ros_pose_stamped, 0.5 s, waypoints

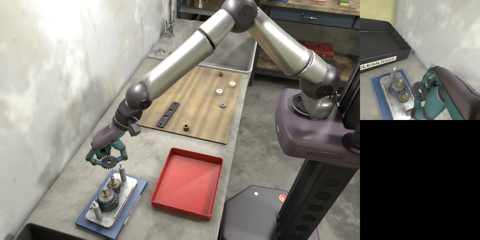R 662 325 1016, -7 16 -98, 91 42 1, 24, tips 17 20 106, 17 73 107, 7 45 63, -10 43 56, -22 42 51. Base. Camera 357 810 1697, 13 -72 -68, -98 -20 1
pose: {position: {x: 0.6624, y: 0.3248, z: 1.0159}, orientation: {x: -0.538, y: -0.838, z: -0.049, w: 0.071}}
gripper: {position: 0.0241}
thumb: {thumb_x: 0.0166, thumb_y: 0.0200, thumb_z: 0.1065}
index: {index_x: 0.0168, index_y: 0.0730, index_z: 0.1072}
middle: {middle_x: 0.0066, middle_y: 0.0451, middle_z: 0.0632}
ring: {ring_x: -0.0099, ring_y: 0.0429, ring_z: 0.0563}
little: {little_x: -0.0221, little_y: 0.0417, little_z: 0.0512}
base: {forward: 0.0000, left: 0.0000, turn_left: 0.000}

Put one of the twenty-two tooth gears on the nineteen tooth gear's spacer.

pose: {position: {x: 0.6533, y: 0.3434, z: 0.9807}, orientation: {x: -0.538, y: -0.839, z: -0.048, w: 0.072}}
gripper: {position: 0.0088}
thumb: {thumb_x: 0.0168, thumb_y: 0.0238, thumb_z: 0.1055}
index: {index_x: 0.0175, index_y: 0.0684, index_z: 0.1058}
middle: {middle_x: 0.0066, middle_y: 0.0451, middle_z: 0.0638}
ring: {ring_x: -0.0100, ring_y: 0.0431, ring_z: 0.0561}
little: {little_x: -0.0217, little_y: 0.0417, little_z: 0.0512}
base: {forward: -0.0002, left: 0.0000, turn_left: 0.000}
